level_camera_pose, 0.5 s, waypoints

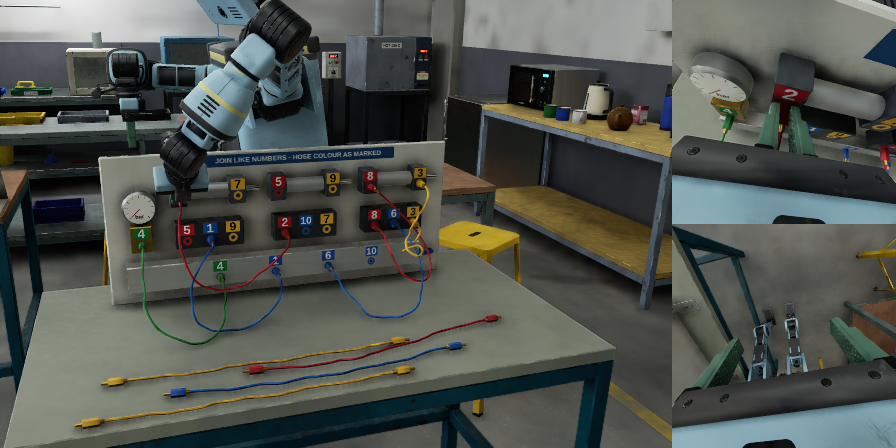R -583 345 1865, 0 100 0, -32 0 95, 110. L -351 399 1434, -25 64 73, 95 -1 33, 12. Base. Camera 671, 0 30 95, 100 -1 0
R354586716500600500468500595110 L412600608475564573595499533012 B500500500

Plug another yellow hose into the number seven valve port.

L414597604476564573595499532026
